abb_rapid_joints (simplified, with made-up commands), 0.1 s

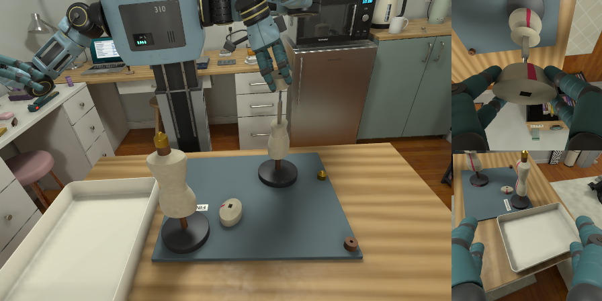R joints 25 48 9 108 -83 88 -134, 496 -256 1158, 40 75 -52, 91 -39 13, 112, tips 19 -66 131, 19 66 131, -19 66 131, -19 -66 131. L joints 95 63 -80 108 77 -114 28, 462 358 1112, 6 37 -93, -98 19 1, 48, tips 19 27 130, 19 -37 131, -19 -31 131, -19 35 131. Torso joints 737. Base. Camera 1058 239 1322, -82 -4 -56, 1 100 -9
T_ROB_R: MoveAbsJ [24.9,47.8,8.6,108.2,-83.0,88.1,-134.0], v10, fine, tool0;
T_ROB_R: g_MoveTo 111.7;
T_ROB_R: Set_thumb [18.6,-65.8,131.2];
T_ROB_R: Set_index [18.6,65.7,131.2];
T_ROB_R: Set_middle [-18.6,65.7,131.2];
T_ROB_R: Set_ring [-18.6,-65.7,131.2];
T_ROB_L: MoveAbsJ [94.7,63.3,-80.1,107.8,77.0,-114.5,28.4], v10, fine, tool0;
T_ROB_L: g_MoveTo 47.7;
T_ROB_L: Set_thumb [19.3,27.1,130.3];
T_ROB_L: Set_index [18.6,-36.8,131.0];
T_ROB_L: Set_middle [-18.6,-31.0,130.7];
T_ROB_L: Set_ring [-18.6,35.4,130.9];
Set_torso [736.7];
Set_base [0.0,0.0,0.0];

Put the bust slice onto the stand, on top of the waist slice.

T_ROB_L: MoveAbsJ [94.3,63.9,-80.0,107.9,77.2,-113.6,27.6], v30, fine, tool0;
T_ROB_L: g_MoveTo 32.9;
T_ROB_L: Set_thumb [18.6,16.7,127.5];
T_ROB_L: Set_index [19.6,-15.8,128.0];
T_ROB_L: Set_middle [-17.6,-12.0,126.7];
T_ROB_L: Set_ring [-17.6,14.4,126.9];
Set_base [0.0,0.1,0.0];
